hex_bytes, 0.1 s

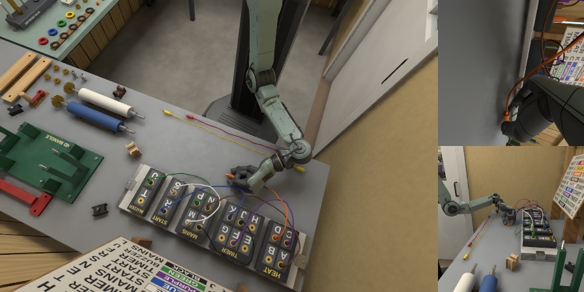R 74 834 245, -81 50 31, -36 0 -93, 12, tips 20 35 149, 20 78 150, 8 52 89, -14 48 80. Base. Camera 852, 2 91 41, 100 -2 0

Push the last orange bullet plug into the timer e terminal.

80C7FE808800800800E62800800800800800800800800800800800800800800800
